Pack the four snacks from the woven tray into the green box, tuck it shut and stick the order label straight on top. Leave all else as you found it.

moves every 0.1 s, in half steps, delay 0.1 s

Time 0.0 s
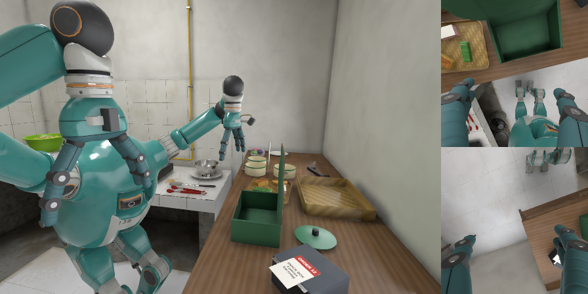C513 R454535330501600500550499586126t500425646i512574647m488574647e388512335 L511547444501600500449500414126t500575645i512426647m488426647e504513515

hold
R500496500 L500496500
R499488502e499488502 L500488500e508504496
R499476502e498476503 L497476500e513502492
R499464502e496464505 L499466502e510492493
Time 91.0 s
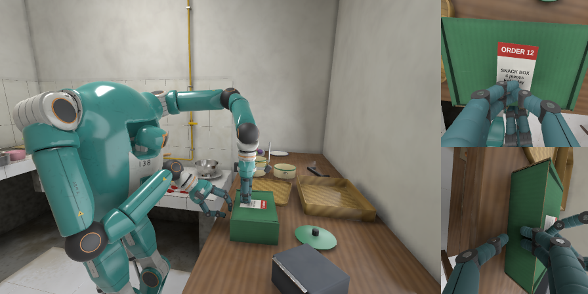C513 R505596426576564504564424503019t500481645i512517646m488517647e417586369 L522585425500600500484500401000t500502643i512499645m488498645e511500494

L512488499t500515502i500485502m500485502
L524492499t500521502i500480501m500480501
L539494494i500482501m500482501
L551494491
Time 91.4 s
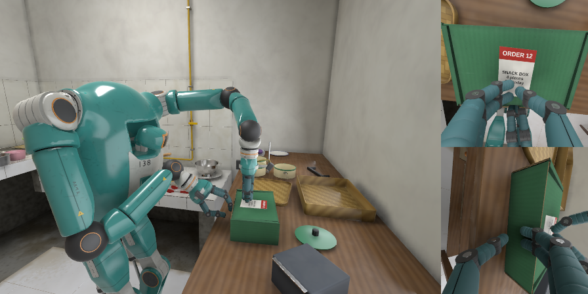C513 R505596426576564504564423503019t500481645i512517646m488518647e417586369 L525583425500600500484500401009t500514645i512488646m488488646e511500494

L555498492
L553502491
L543508492
L529510495
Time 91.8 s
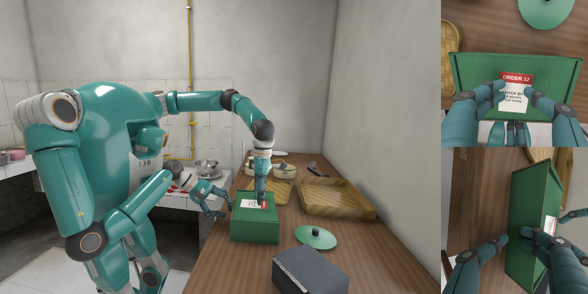C513 R505596426576564504564423503019t500481645i512517646m488518647e417586369 L535583423499600500484500401030t500524646i512477646m488477646e511502490

L512512497
Rm500502500 L504510498
L500508500
hold
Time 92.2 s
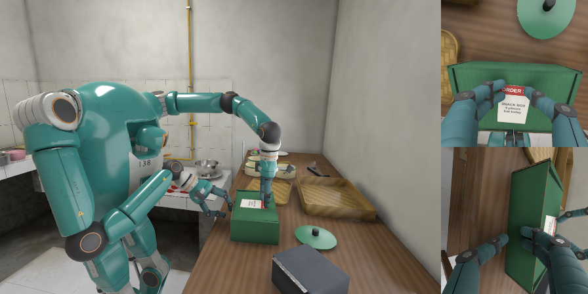C513 R505596426576564504564423503019t500481645i512517646m488518647e417586369 L539584423499600500484500401030t500524645i512477646m488477646e511504488

hold
hold
L500506502
L498506502
Rm500501500 L494508501
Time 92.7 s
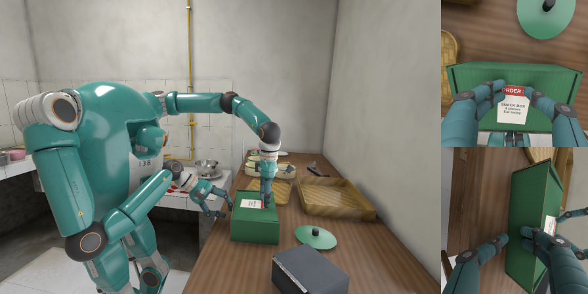C513 R505596426576564504564424503019t500481645i512517646m488519647e417586369 L539585423500600500484500401030t500524645i512477646m488477646e511504488

L486508503
Rm500500501 L475508505
L465508506
Rm500503502 L459508506t500501501i500500501
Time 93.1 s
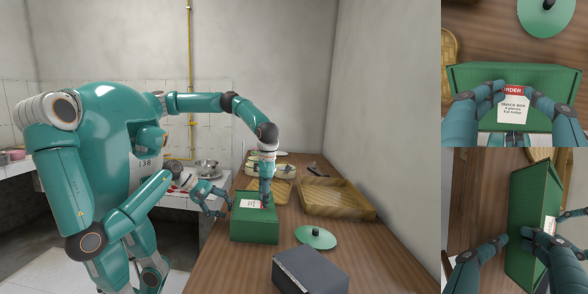C513 R504596426576564504564423503018t500481645i512517646m488516645e417586369 L538585423501600500484500401029t500523645i512477646m488477646e511504489

L453508505
Rm500508503 L449510503
Ri500504502m500510504 L443510502i500506499
Ri500507503m500513504 L439512502i500510498
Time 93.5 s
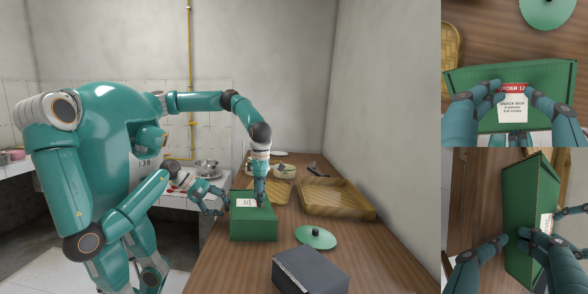C513 R502594426577563504563423503012t500481645i512512644m488510644e416586368 L533584425504600500483501402035t500524646i512468648m488477646e511502493

Ri500509504m500515505 L436512501t500500499i500514497
Ri500513505m500517505 L436512501i500521496
Ri500516506m500519505 L438512498i500528495
Ri500519506m500521505 L440512494i500535494
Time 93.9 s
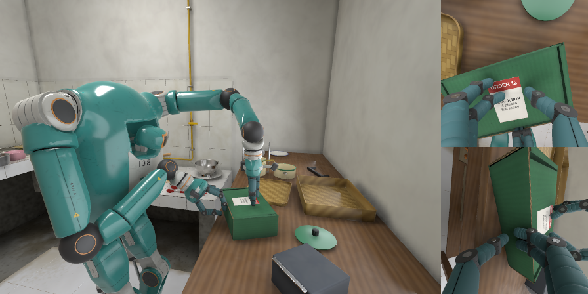C513 R501594426578562505562422503009t500481645i512506642m488509644e414586367 L528584427506600501480502402041t500524645i512455649m488477646e511500495

Ri500522507m500522505 L445512492i500540492
R502500500500500500500t500501500i500524508m500523505 L502500500500500500500i500546490
R502500500i500527509m500524506 L502500498i500551487
Ri500524507m500520504 L499500494i500548485
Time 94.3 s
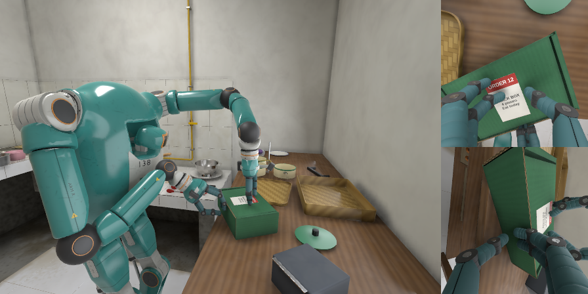C513 R499595426578562507562421502017t500482645i512514646m488517646e412587366 L529584428508600503476505403035t500524645i512468648m488477646e511500495

Ri500520505 Li500536484
Ri500520504 Lt500498500i500535484
Ri500521504m500517504 Lt500499500i500528488
Ri500509501m500499500 Lt500498500i500491504
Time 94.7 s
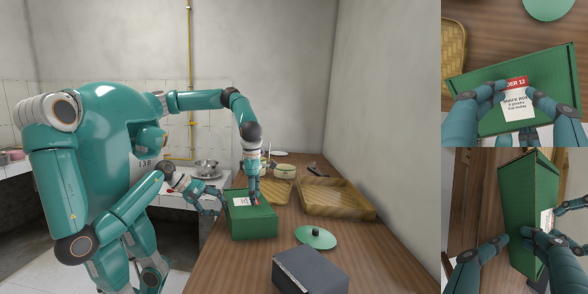C513 R501594426578562506562421502029t500482645i512528650m488530650e414586367 L527584427507600502478503402020t500525645i512500637m488477646e511500495

Ri500501500m500488498 Li500478509
Ri500496499m500486497 Lt500499500i500478509
Ri500493498m500490497 Li500487504
Ri500489497 L504502502
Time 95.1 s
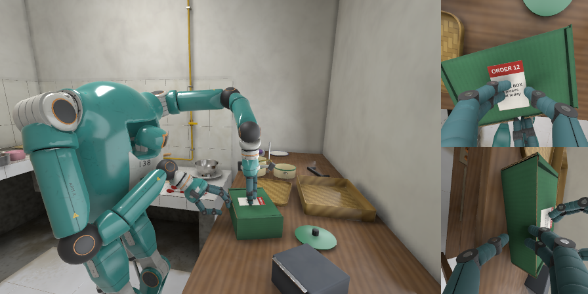C513 R501594426578562506562422503027t500482645i512531650m488522648e414586367 L527584427506600501479503402027t500524645i512484644m488477646e511500495

Ri500489497 L508500503i500497501
Rm500499500 L508498503
L508498503
L506496503
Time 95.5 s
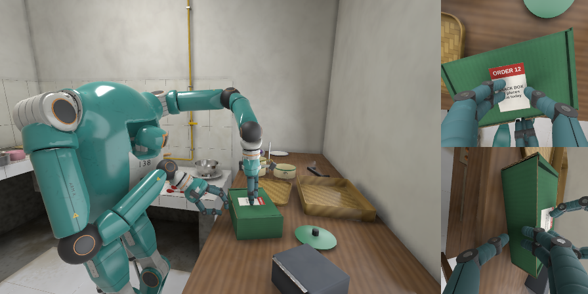C513 R501594426578562506562422503018t500482645i512518647m488517646e414586367 L529584428506600501479503402030t500524645i512477647m488477646e511500496

Ri500499500 L504494500
L502492500
L502494500
L500494500
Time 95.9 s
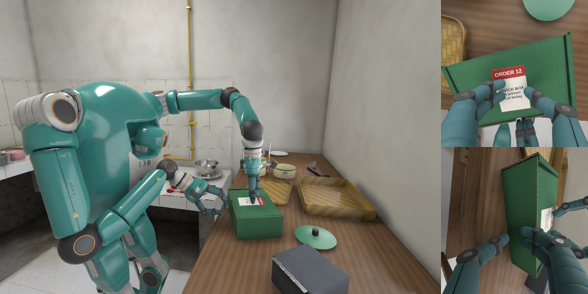C513 R501594426578562506562422503018t500482645i512517647m488517647e414586367 L529583428506600501479503402030t500524645i512477647m488477646e511499496

L500494500
hold
hold
hold
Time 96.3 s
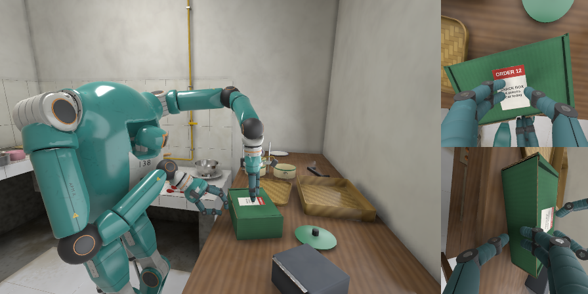C513 R501594426578562506562422503018t500482645i512517647m488517647e414586367 L529582428506600501479503402030t500524645i512477647m488477646e511499496

L498502502500494502500t500498500i500502500m500501500
L491502505500486504500t500495499i500504499m500504499
L487504507497478506500t500498500i500501500m500501500
L483506508497472508500t500501500i500499500
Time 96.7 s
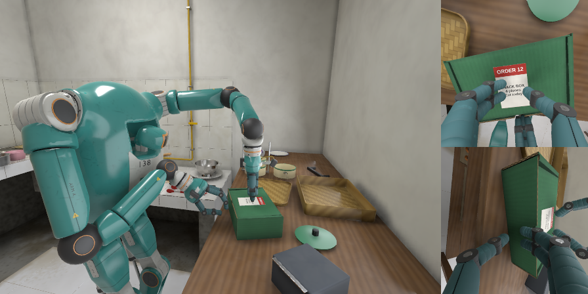C513 R501594426578562506562422503018t500482645i512517647m488517647e414586367 L528582429504600501488501401025t500521645i512480646m488479646e511499497

L485512507499476506500
L491516505500484504500
L496514502
L498510500
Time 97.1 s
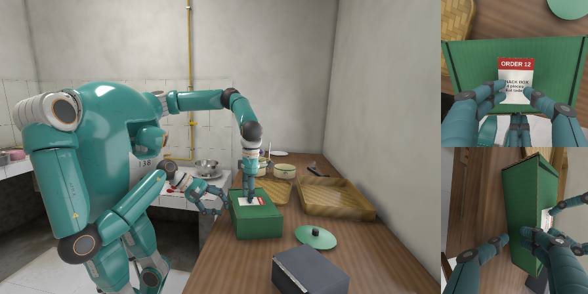C513 R501594426578562506562422503018t500482645i512517647m488517647e414586367 L526584430500600501501501400028t500523645i512478646m488479646e511500498

hold
L500504500
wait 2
L498498500
L496494500i500500501
L486490499498500496500
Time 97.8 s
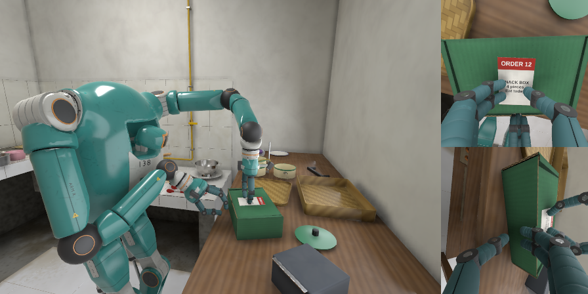C513 R501594426578562506562422503018t500482645i512517647m488517647e414586367 L525585430500600501501501400028t500523645i512478646m488479646e511501498

L476492499499500492500
L476502499
L484514500500500496500
L492516501
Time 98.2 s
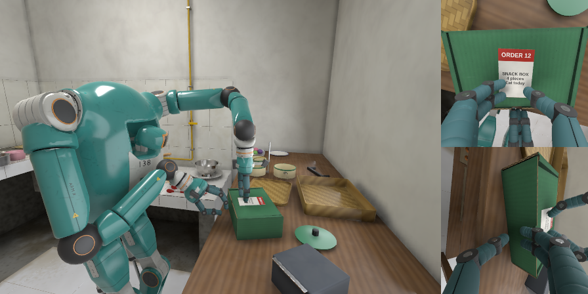C513 R501594426578562506562422503018t500482645i512517647m488517647e414586367 L521584429504600500501500400028t500523645i512478647m488479646e511499499

L498512500
L498510500
hold
Lm500499501
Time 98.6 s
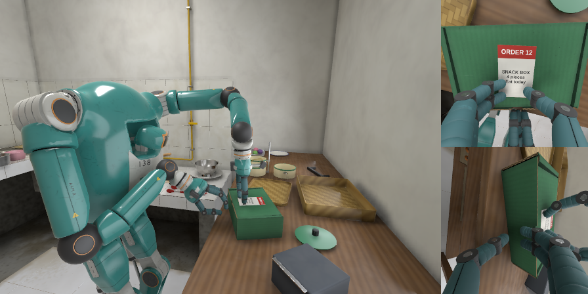C513 R501594426578562506562422503018t500482645i512517647m488517647e414586367 L521585429506600500501500400028t500523645i512478647m488479646e511499499

hold
Lt500500501
hold
Rt500499500m500501500 Lt500501501m500498501
R496494498500498502500 L500504502m500498501
R492488495499498506500i500501500 L500496504t500505501i500497500m500495501
R489476489497496512500 L497482510t500505500i500496499m500494500
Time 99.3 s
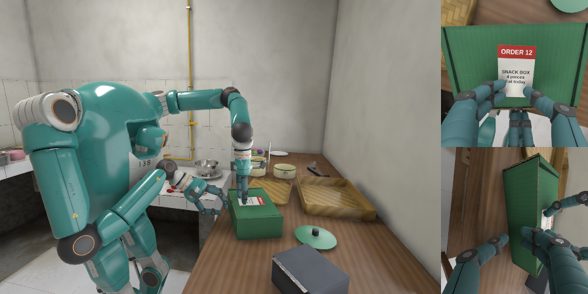C513 R500593425577564506564423503019t500481645i512517647m488518647e414586367 L521585430505600500501500400030t500524646i512477647m488477647e511499499

R486464482496494518500t500496500i500505500m500504500 L498466518i500497500m500495500
R493450467496490524500t500495500i500505500m500505500 L496456534t500504499i500496500m500496499
R505442452495488530500m500504500 L493454552i500496501m500497500
R519440436495488532500t500493500i500507500m500507500e575456474 L491454569t500505500i500494500m500496500
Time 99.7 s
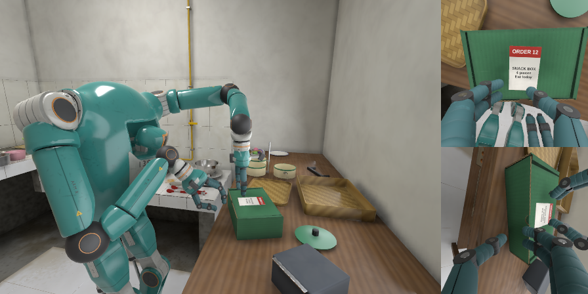C513 R498583419565576509575435510027t500477645i512522647m488522647e424582365 L520576437506600500501500400040t500529645i512473647m488472647e510493507

R530444425493488529500t500496500i500504500m500504500 L489456583
R537452413495488526500t500493500i500507500m500508500e562442446 L489456587500500502500t500504500i500496500m500496500
R538460409496490522500t500495500i500505500e551428419 L487458587
R535466411496494518500m500504500e538418409 L488460579
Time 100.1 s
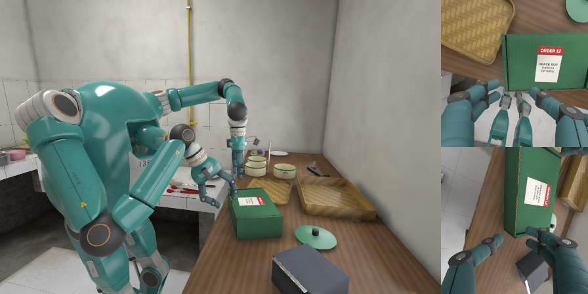C513 R504574404550586511584449519039t500471645i512527647m488528647e435574358 L518568453505600499501499400048t500533646i512468647m488468647e506488522

R532472421496494516500e527420418 L489466567
R524482442499496512500e515436437 L493478550
R516488463499498508500e509452457 L497488532
R508494483e502472478 L499492514
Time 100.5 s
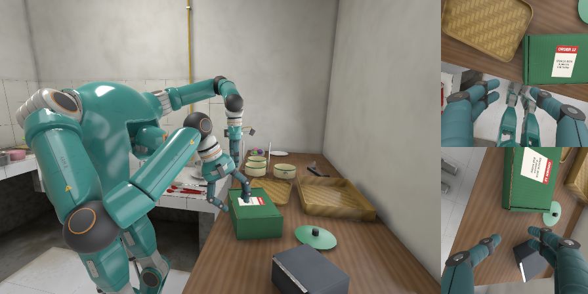C513 R510568388540591510588459523044t500469645i512530647m488530647e441555339 L516561466505600500501500400050t500534645i512468647m488467647e499484537

R503498494
hold
hold
hold
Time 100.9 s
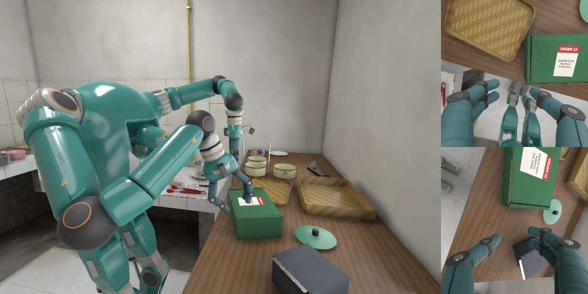C513 R510568388540591510588459523044t500469645i512530647m488530647e441554338 L516561467505600500501500400050t500534645i512468647m488467647e498483538

hold
hold
hold
hold
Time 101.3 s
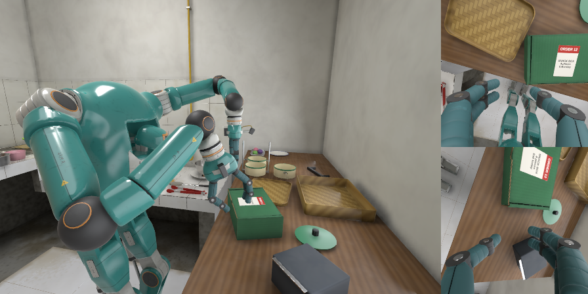C513 R510568388540591510588459523044t500469645i512530647m488530647e441554338 L516561467505600500501500400050t500534645i512468647m488467647e498483538

hold
hold
hold
hold
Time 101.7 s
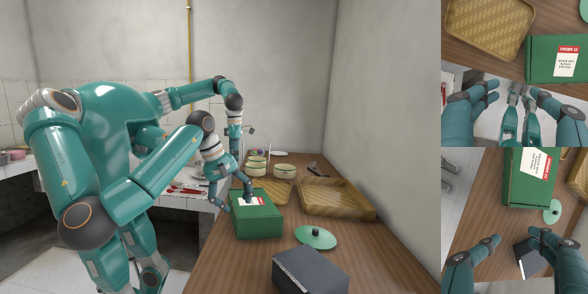C513 R510568388540591510588459523044t500469645i512530647m488530647e441554338 L516561467505600500501500400050t500534645i512468647m488467647e498483538

done
